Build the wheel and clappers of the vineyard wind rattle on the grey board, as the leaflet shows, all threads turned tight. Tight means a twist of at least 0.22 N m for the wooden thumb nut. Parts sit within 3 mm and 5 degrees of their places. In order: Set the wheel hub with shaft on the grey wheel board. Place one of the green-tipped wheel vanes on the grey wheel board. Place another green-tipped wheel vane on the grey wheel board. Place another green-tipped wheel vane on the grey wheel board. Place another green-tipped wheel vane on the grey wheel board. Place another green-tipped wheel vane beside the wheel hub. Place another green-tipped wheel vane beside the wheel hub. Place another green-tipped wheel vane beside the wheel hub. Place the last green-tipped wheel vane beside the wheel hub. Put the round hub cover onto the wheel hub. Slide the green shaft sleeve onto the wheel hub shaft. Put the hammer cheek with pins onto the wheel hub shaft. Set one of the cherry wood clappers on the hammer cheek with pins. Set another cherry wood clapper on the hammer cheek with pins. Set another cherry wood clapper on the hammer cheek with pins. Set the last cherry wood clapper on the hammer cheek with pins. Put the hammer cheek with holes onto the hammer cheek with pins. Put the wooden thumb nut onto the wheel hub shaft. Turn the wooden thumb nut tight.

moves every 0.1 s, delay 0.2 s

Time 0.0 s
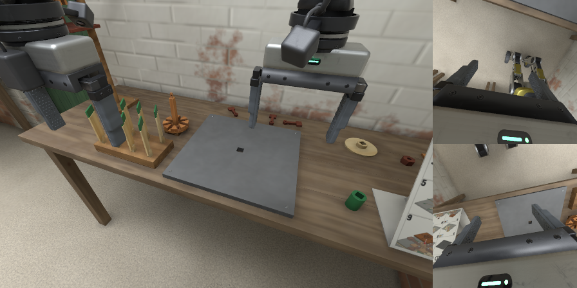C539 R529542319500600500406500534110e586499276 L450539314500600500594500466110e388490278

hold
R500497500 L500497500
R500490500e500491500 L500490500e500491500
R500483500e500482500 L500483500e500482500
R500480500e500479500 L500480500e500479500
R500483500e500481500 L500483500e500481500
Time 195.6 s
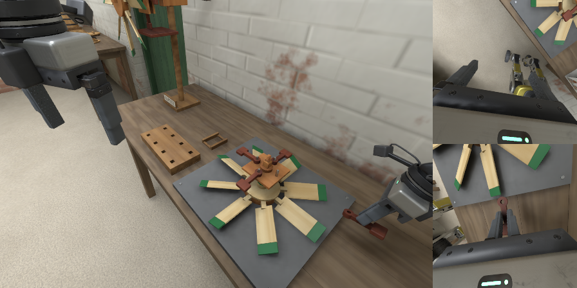C539 R580599315471595508576518563011e620539243 L450539314500600500594500466110e388489278

R456484533507501497500
R458485529507501498500
R463489524507501499500
R470493519506500499500
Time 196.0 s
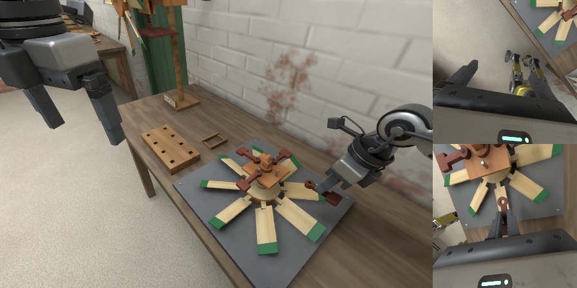C539 R560591330477596518577507563011e612537260 L450539314500600500594500466110e388490278

R481499513504500499500
R490503507
R495503503
R497502502501500500500
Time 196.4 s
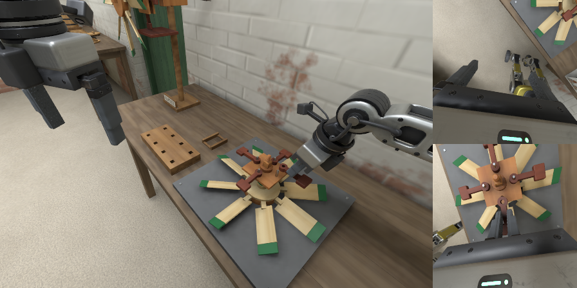C539 R547588339479594526578500563011e604536269 L450539314500600500594500466110e388490278

hold
hold
hold
hold
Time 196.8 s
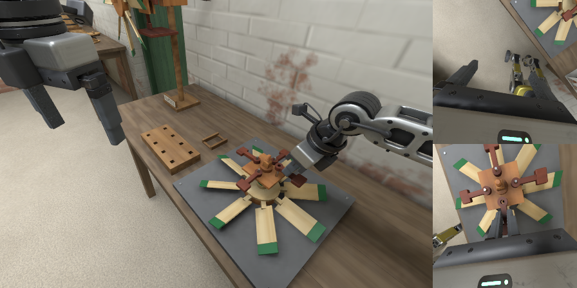C539 R545589340479594527578500563011e603537270 L450539314500600500594500466110e388490278

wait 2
R501503501499498500500
R501507502499497500500
R501508501
R500508500500499500500
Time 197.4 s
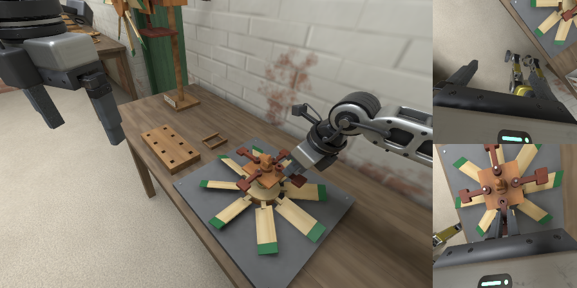C539 R546590341478594526577500564011e603537270 L450539314500600500594500466110e388490278

R500507500
R500507500
R500507500
R500507500
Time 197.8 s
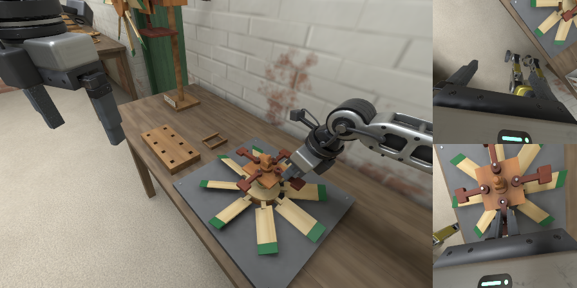C539 R546593341478594525576500565011e602539270 L450539314500600500594500466110e388490278

R500507500
R500506500
hold
R500501500
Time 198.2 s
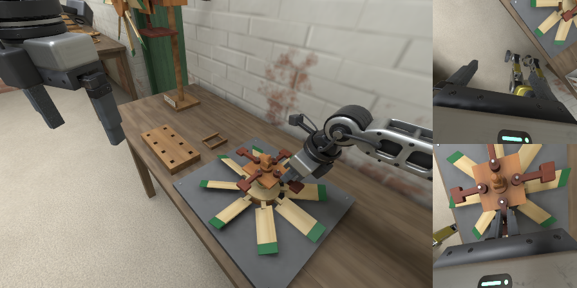C539 R546596341478594525576500565011e602540270 L450539314500600500594500466110e388490278

hold
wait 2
R500501500500500500511
hold
hold
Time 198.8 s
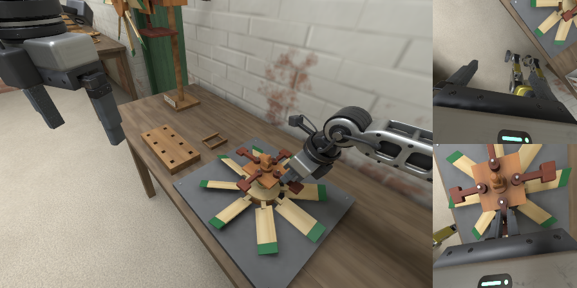C539 R546596341478594525576500565011e602541270 L450539314500600500594500466110e388490278

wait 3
R501495499
R503485496
R508483496499501500500
R514488498498503500500
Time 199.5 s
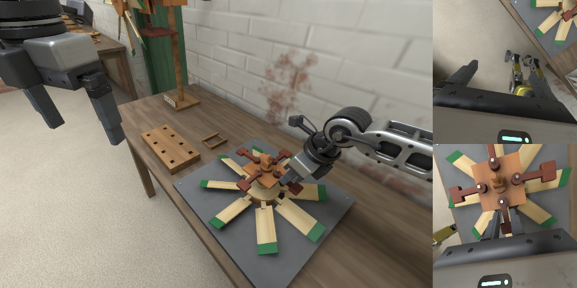C539 R546596341478594525576500565022e602540270 L450539314500600500594500466110e388490278

R521495497497509501500
R530499492494515501500
R539502485491521501534
R546503479489528501500e519495477
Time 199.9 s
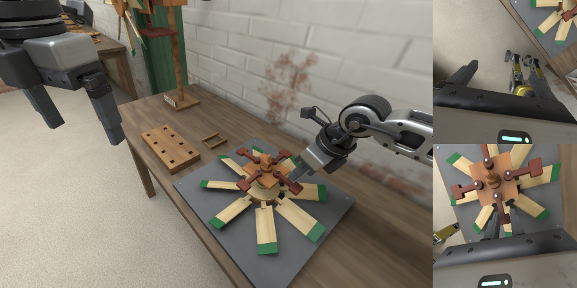C539 R552591339479595524580502560022e606538267 L450539314500600500594500466110e388490278

R549505475489532501500e520493474
R550505472489533500500
R550505470489533499500
R549505470490534499500
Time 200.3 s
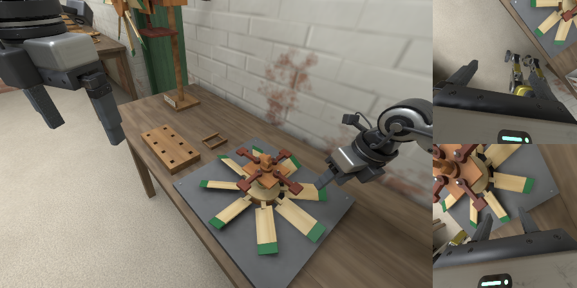C539 R568592332484597518595510529056e613536258 L450539314500600500594500466110e388490278

R548506469491534498500
R548507468491534497500
R548507468492534496500
R548507468493534495500
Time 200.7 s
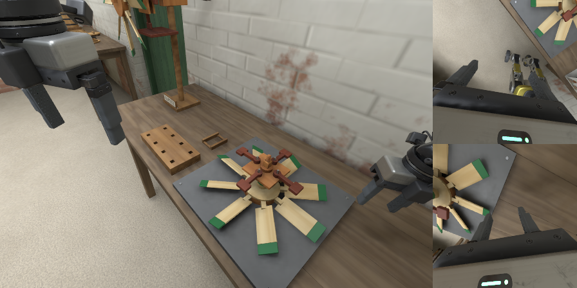C539 R593594317493599507595509469056e620535245 L450539314500600500594500466110e388490278

R548507467493533494500
R548507466494533493500
R547507467495534492500
R547507466496534492500e503497478
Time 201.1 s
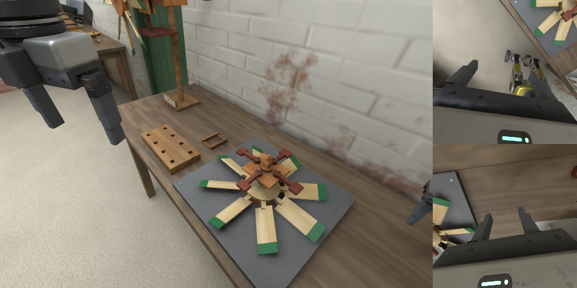C539 R614597302502600497567497426056e624534233 L450539314500600500594500466110e388490278

R547508466497533492500e503495481
R547509466498532490500
R546508466498532489500
R546509465498531489500
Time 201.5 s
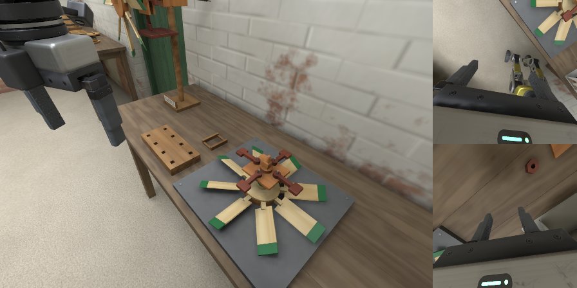C539 R633601288509599489526487404056e626533222 L450539314500600500594500466110e388490278

R546510465499531489500
R546511464500531488500
R544512465501529488500
R541513466501526488500
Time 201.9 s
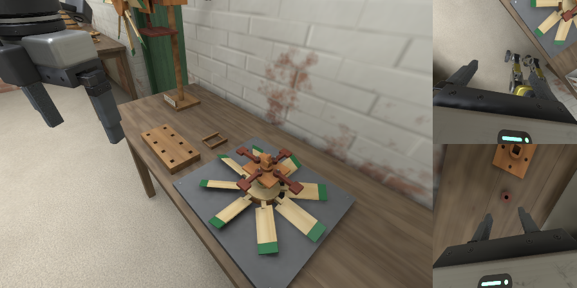C539 R656604271518596479469485406056e626533216 L450538314500600500594500466110e388489278

R536513470501522489500
R528513476501517491500
R519512482501511494500
R511510488501506497500
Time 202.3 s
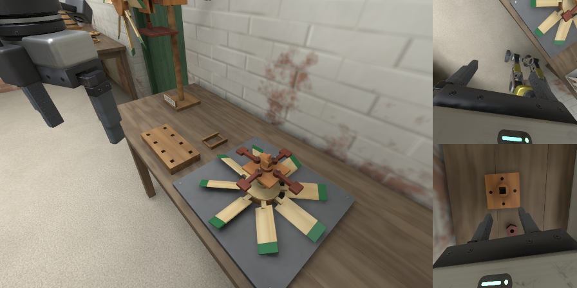C539 R674610256524593471432495427056e626535213 L450538314500600500594500466110e388489278

R505506494500503498500
R502503498
hold
hold
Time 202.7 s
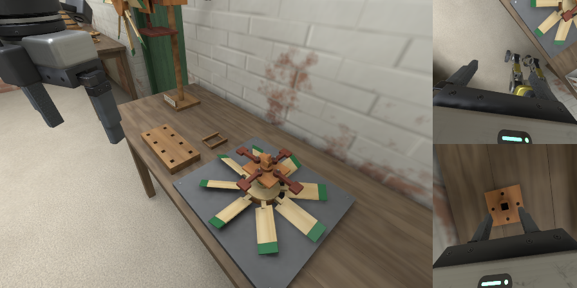C539 R680614250526592469424500435056e626536214 L450538314500600500594500466110e388489278

hold
hold
R502508498
R504517495500499501500
R505520494
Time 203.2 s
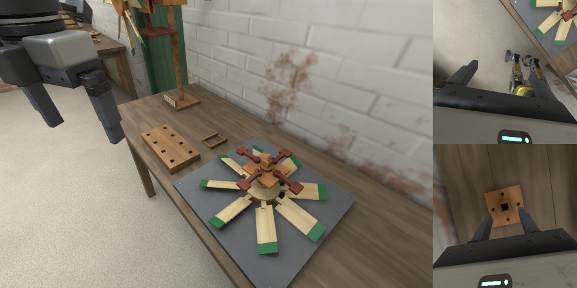C539 R680615250526591469424500435056e626536214 L450538314500600500594500466110e388489278

R505519495
R504516496
R504512496
R502507498
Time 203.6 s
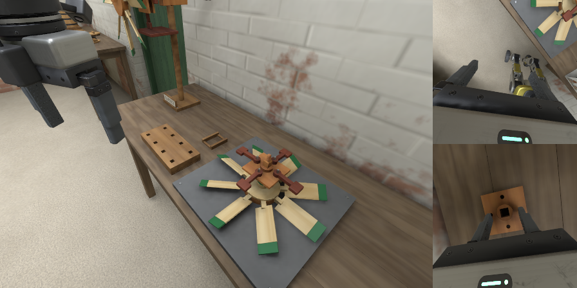C539 R682622248526592469424499435056e625539216 L450538314500600500594500466110e388489278

hold
hold
R500499499500500499460
R500499499500500500460
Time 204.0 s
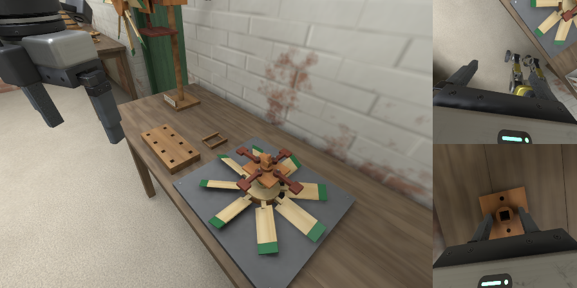C539 R683626247526592469424499435056e625541218 L450538314500600500594500466110e388489278

R500500500500500500460
R500500501500500500490
R500500500500500500490
R500500500500500500490
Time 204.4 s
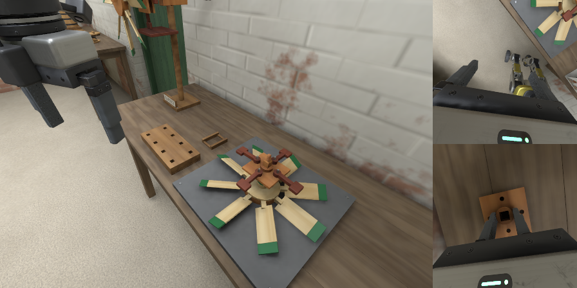C539 R683626246526591469424500435035e625541217 L450538314500600500594500466110e388489278

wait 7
R500500499
hold
hold
hold
R500491500
R499483501
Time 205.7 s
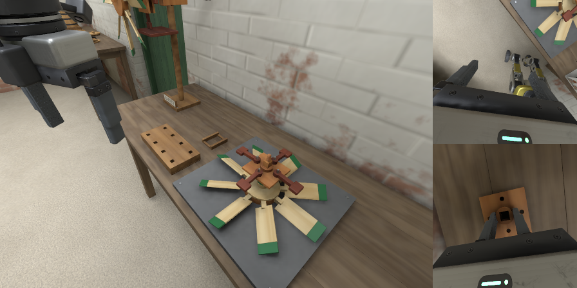C539 R683626246526591469424500435035e625541217 L450538314500600500594500466110e388489278

R494483507501498501500
R488488514501496502500
R480490522501493502500e501492499
R473490529501491503500
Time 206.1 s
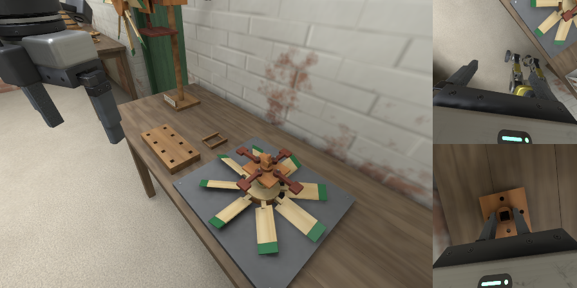C539 R682620247526592470425500434035e625538215 L450538314500600500594500466110e388489278

R466489535501489504500
R460488540502487504500
R457487542502487504500
R456487542501487504500
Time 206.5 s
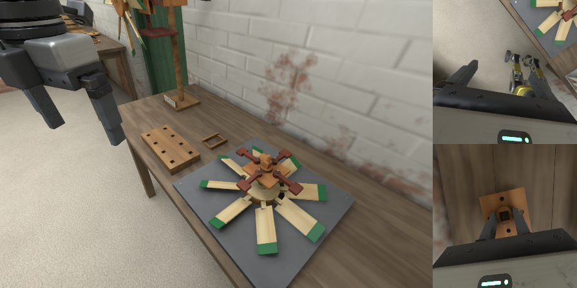C539 R671616260526593475435498424035e626536215 L450539314500600500594500466110e388490278

R456486542501486503500
R456486540502486503500
R455486539502486502500e498498521
R454486538501486502500e497497526
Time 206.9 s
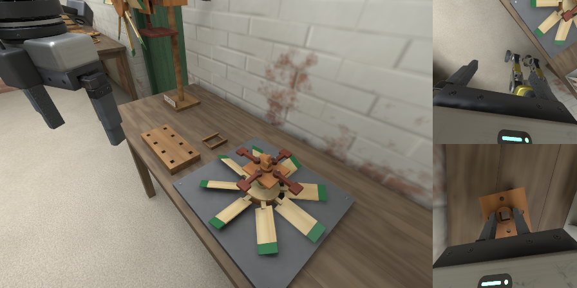C539 R651610278526595483452497412035e626536220 L450539314500600500594500466110e388490278

R454485538501486502500e496497528
R453485537501486502500e494499530
R453484536501486501500e492498532
R452484536502486500500
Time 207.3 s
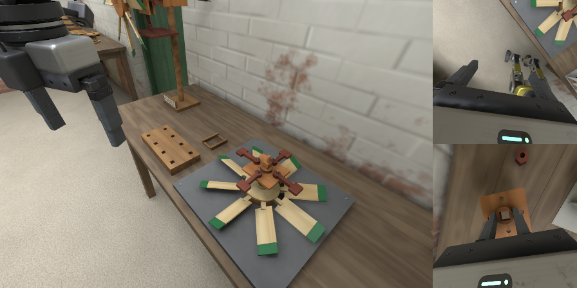C539 R631604296526596490473498404035e624535231 L450539314500600500594500466110e388490278

R452485535502486500500
R451484534501486500500
R451484532501485499500
R451484532501485499500
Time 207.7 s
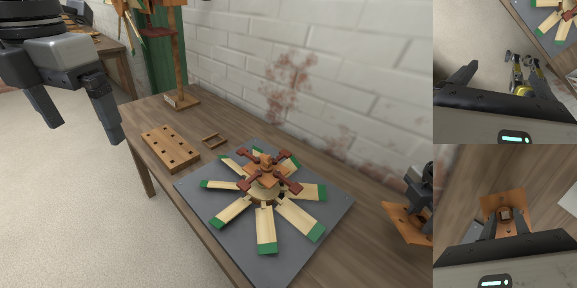C539 R610597312526596498494500400035e620534246 L450539314500600500594500466110e388490278

R450484532501486499500
R449484531502486498500e473490535
R449484529502485498500
R449485528501485498500
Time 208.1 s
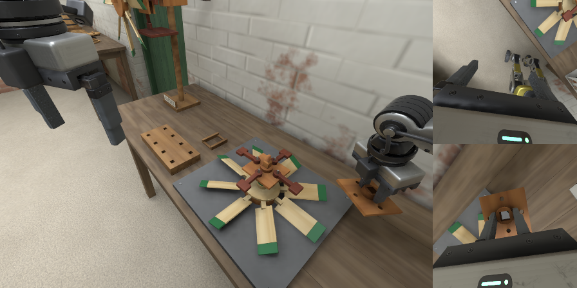C539 R590591325527596504514501401035e610533262 L450539314500600500594500466110e388490278

R448485528502485497500
R447486528502485496500
R448487526502486496500
R451489524502487497500
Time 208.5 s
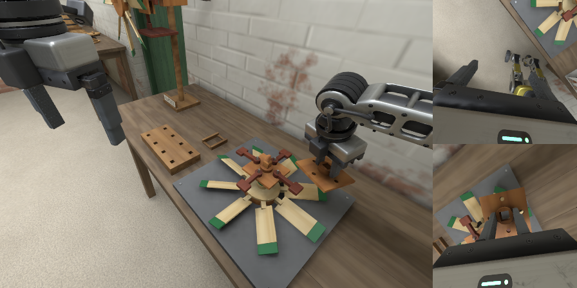C539 R568584338529595513536501407035e596529277 L450539314500600500594500466110e388490278

R458493520502488497500
R467497516502490497500
R478501511501493498500
R487504506500496499500
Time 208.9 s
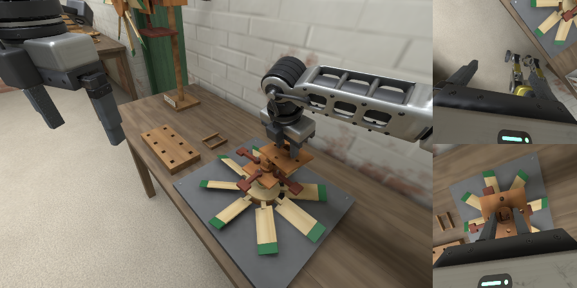C539 R545578349531593521555501417035e577526287 L450539314500600500594500466110e388490278

R494504503
hold
hold
hold
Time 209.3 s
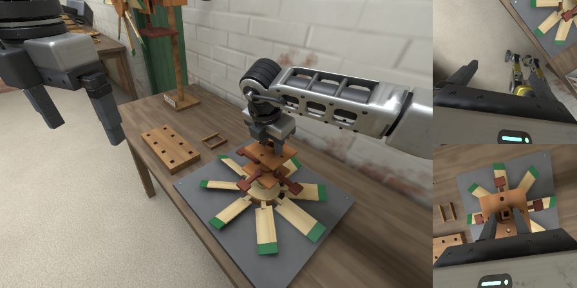C539 R536579353531592525563500422035e570527289 L450539314500600500594500466110e388490278

hold
R500506499501498499500
R499513499501497499500
R499515499
R499514499500499500500
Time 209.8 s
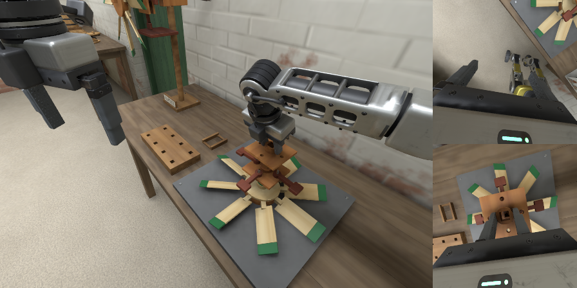C539 R536580353531591526564500423035e571527289 L450539314500600500594500466110e388490278

R499512500
R500510500
R500508500
R500508500
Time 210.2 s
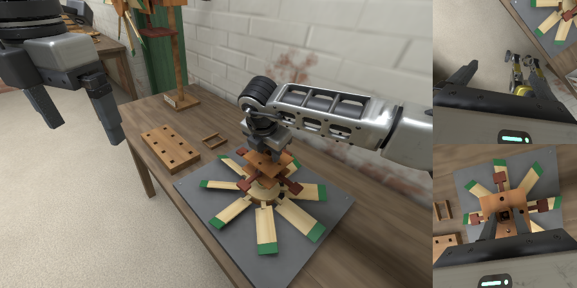C539 R536587353531591527565500424035e571530289 L450539314500600500594500466110e388490278

R500508500
R500508500
R499507500
R499506499
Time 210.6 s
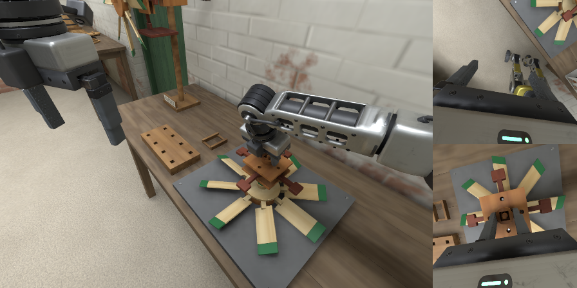C539 R536590353531591527565500424035e571532289 L450539314500600500594500466110e388490278

R499504499
hold
hold
hold
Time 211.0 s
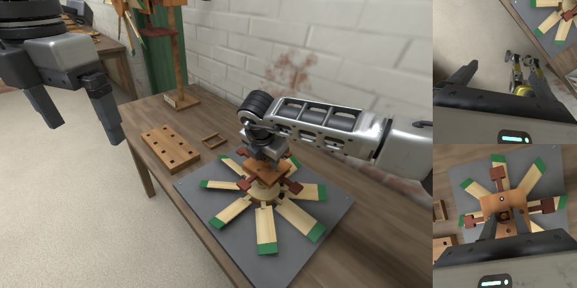C539 R536593353531591527565500424035e570534289 L450539314500600500594500466110e388490278

hold
R499501500499499500512
hold
R500501500500500500500
R501500500
hold
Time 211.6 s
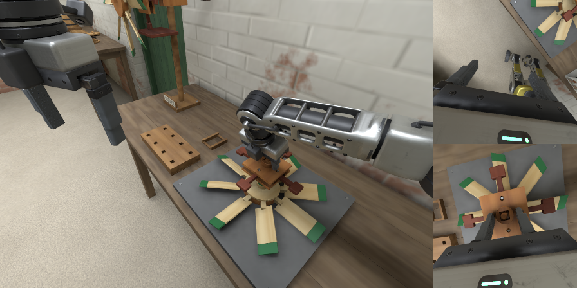C539 R536593353531591527566500425047e570534289 L450539314500600500594500466110e388490278

hold
R498494499
R495485496
R493480493
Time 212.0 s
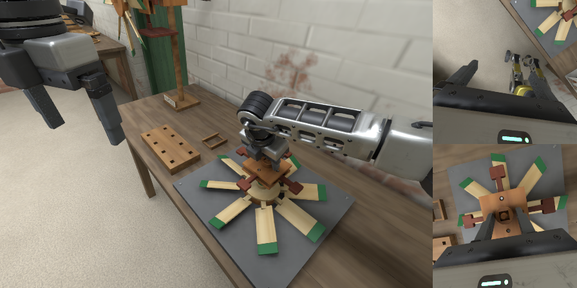C539 R536593353531591527565500424047e570534289 L450539314500600500594500466110e388490278

R494479493
R500483492499499500500
R510489490497497500500
R522495486494494500506
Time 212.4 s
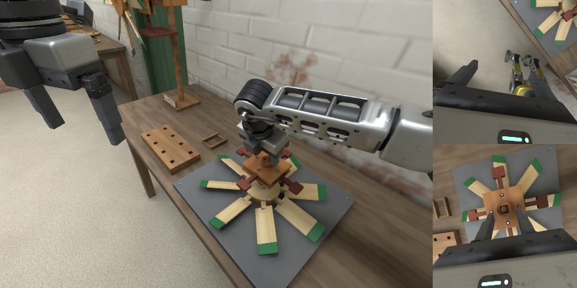C539 R533585351531591527565500424047e571530289 L450539314500600500594500466110e388490278

R531500481491490501500
R539504477489487501500
R545507474488485501500
R549510471488483502500
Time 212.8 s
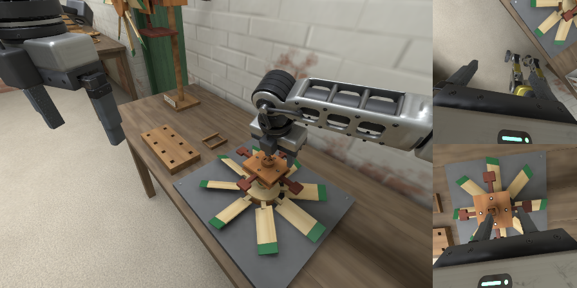C539 R542583344529593522572494431053e581528285 L450539314500600500594500466110e388490278

R550511470489482503500
R550512470489482504500
R549512470490482504500
R549512470492482504500
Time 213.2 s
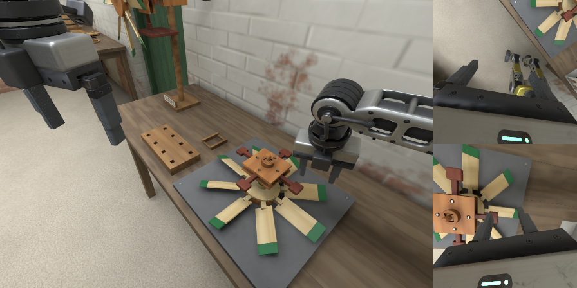C539 R563586332521597512588487454053e601529273 L450539314500600500594500466110e388490278

R549513469492482504500
R548514469493481505500e524502459
R548514470495481505500e521499458
R548514469496481505500
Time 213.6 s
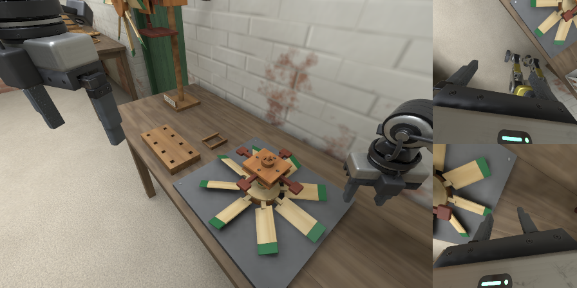C539 R585592318512599504598489481053e616531255 L450539314500600500594500466110e388490278

R548513469496481504500
R548514468497480504500
R548515468498480504500
R548514468499481503500
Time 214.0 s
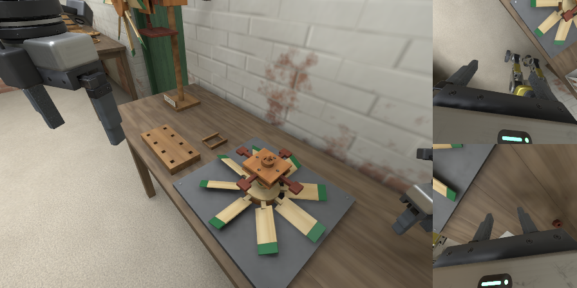C539 R606598304504600499599496511053e623532236 L450539314500600500594500466110e388490278

R548514468500481502500
R547514467500480502500
R547515467501480501500
R546515468501480500500
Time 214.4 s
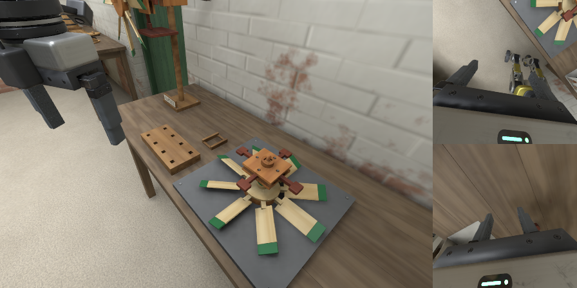C539 R628605289499600498592501539053e626533220 L450539314500600500594500466110e388490278

R544515468501481500500
R539515472501483499500
R532514477501486498500
R523512483500490498500
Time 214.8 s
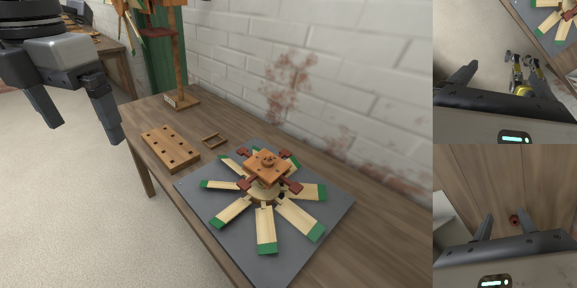C539 R648611275498600499576502564053e626533211 L450539314500600500594500466110e388490278

R514510489500493499500
R507508494
hold
hold
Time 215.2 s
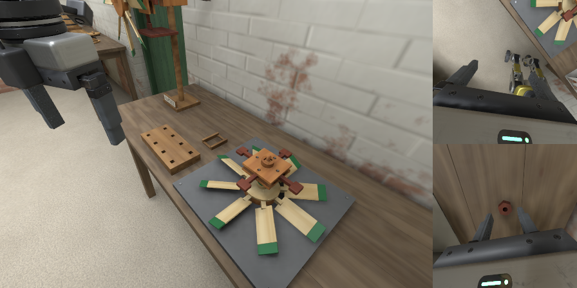C539 R659617267500600500565500576053e625534209 L450539314500600500594500466110e388490278

hold
hold
hold
R500508500
R499517500
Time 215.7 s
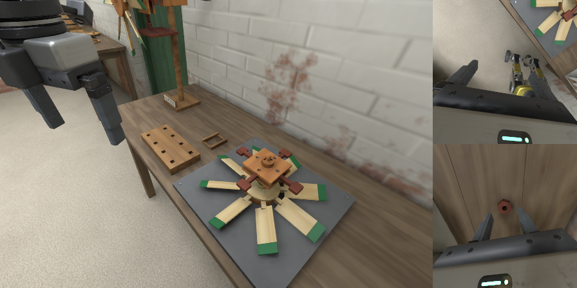C539 R659618266500600500564500577053e625535209 L450539314500600500594500466110e388490278

R499520500
R500518500
R500515501e500501508
R500512500e500501506
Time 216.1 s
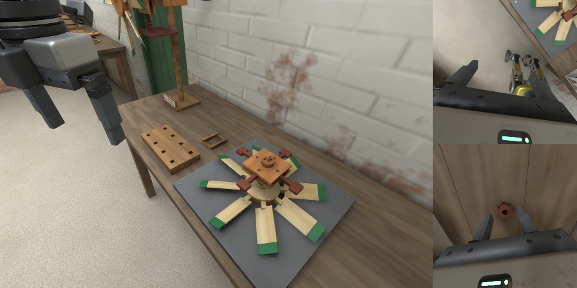C539 R659623266500600500564500576053e625536211 L450539314500600500594500466110e388490278

hold
R500502500
R500500500
R500500500500500500460
